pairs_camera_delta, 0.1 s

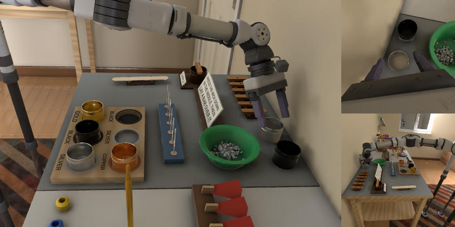R 280 12 812, 27 96 8, -84 28 -48, 80. Base. Camera 529, 5 -82 -57

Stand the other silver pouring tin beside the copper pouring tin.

position x=+1 y=+16 z=+14 | base forward=+0 left=+0 turn_left=+0.0
